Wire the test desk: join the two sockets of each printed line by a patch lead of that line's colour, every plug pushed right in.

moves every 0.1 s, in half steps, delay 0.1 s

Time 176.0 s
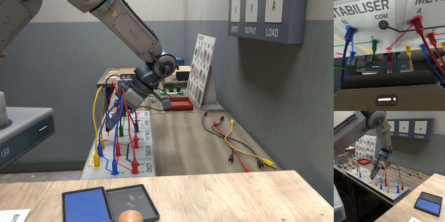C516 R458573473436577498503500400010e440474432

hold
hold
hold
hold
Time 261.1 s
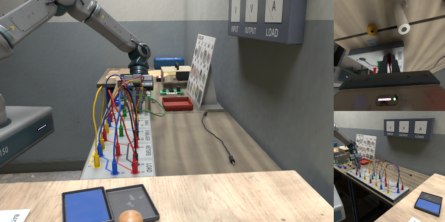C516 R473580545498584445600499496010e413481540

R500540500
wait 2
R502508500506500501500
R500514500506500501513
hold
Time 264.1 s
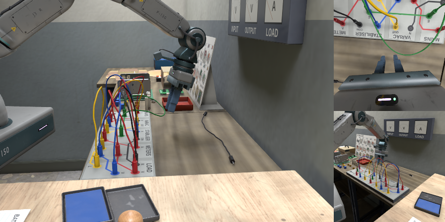C516 R503571503467594490471500596023e447473484

R515516411482432533500
R519516412476432530500
R526516411473432526500
R534514408470432521500
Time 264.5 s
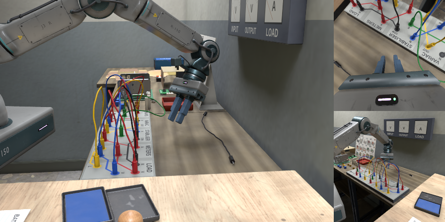C516 R507574484459581459429499570023e455486485

R547512407469432517500
R565512406474436512500
R583512405479442506500
R599512410487450502500
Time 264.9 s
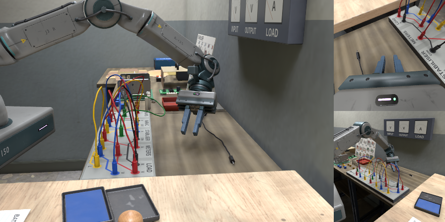C516 R518577464477566428405499530023e458493487

R603514420496460499500
R592520439502472498500
R573526454505482497500
R547528476505490497500
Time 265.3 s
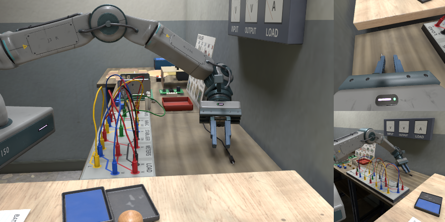C516 R537581449495564423400499506023e462502482

R524524490
R508514499
hold
R500500500
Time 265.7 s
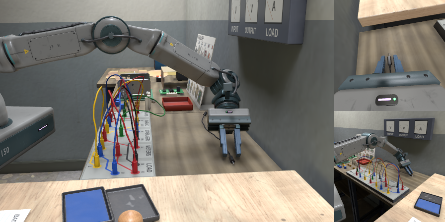C516 R542585446497565424400500503023e464509480

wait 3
R500502502
R502506502
R502510502
R500510500
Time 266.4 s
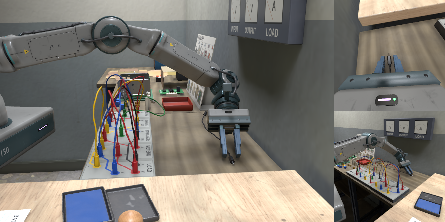C516 R542585447498565424400500503023e464510480

R500508500
R500506500
R500504500
R500502500500500500477
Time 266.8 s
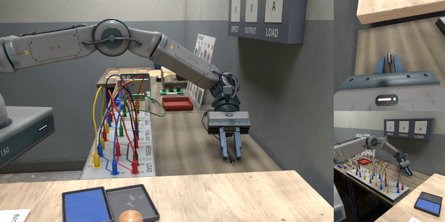C516 R542587447498565424400500503023e464511480

hold
hold
hold
R500500500
R498490502502498500500
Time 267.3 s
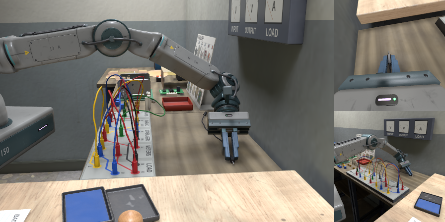C516 R542587447498565424400500503010e464511480

R493476505502494500500
R483458515506486499500
R469446529512476500500
R453438547520466501500
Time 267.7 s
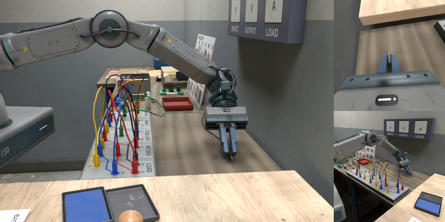C516 R540583448501566425400500498010e462502481

R441440559526460504500
R436444566529458509500
R433450570534456512500
R434456574540458517500
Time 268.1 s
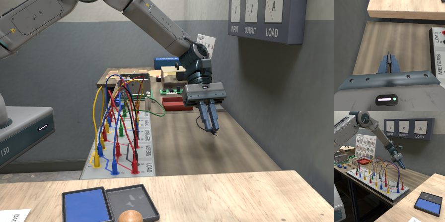C516 R529570460519578440405500470010e448473478

R436462576543460524500
R441472581546466530500
R443482585547470533500e482484430
R440490589546472536500
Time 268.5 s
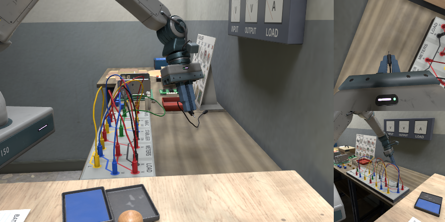C516 R516562476518594472417500444010e435458467

R438496591548472541500
R435504594547474545500
R435508594545474546500
R434514588540470548500
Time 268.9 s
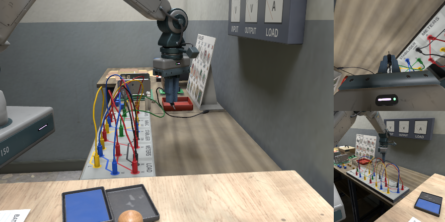C516 R502560495494600506430500428010e437460455

R435522580538468549500
R435534568534468549500
R434542555527468545500
R436546542517476531500
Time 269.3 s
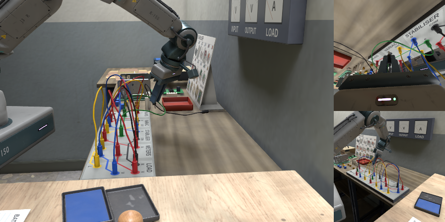C516 R488565512458587526448500414010e449475451

R444544533509486516500
R460532519
R476518510502498502500
R489508504
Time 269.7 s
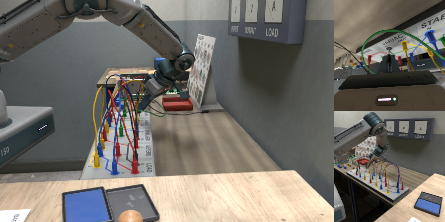C516 R477573520442577527459501409010e454484452

hold
R500500500
hold
hold
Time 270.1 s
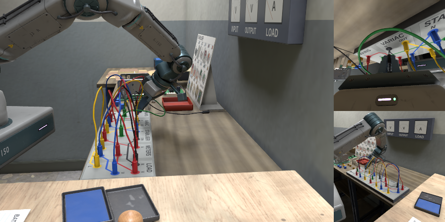C516 R475574520441576527459501409010e455485452

hold
R500500498
hold
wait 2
R500502500498500500504
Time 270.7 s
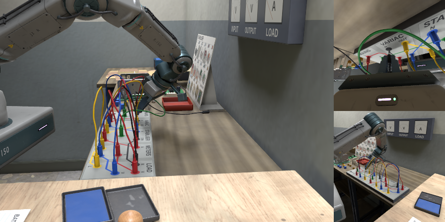C516 R476574520441577527459501409010e455485452

R500504500
R498508502498500502500
R498510502498500502500
R500510500
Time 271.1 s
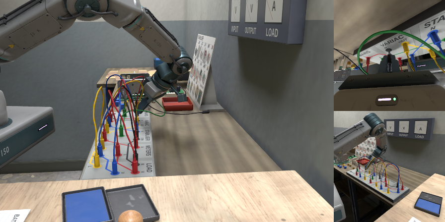C516 R475576520441577525459499409011e455485453

R500510500
R500510500
R500512500
R500516500
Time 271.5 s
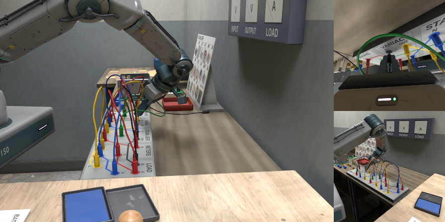C516 R475577520441576525460499409011e456486453

R500518500
R500522500
R498522500
R498526500
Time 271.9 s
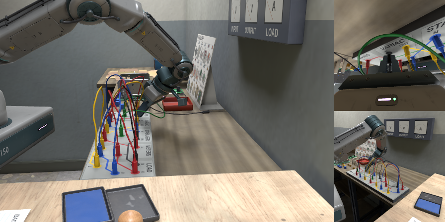C516 R475578520440576525460499409011e456488453

R498530500
R500534500
R498538500
R504502503500500500500
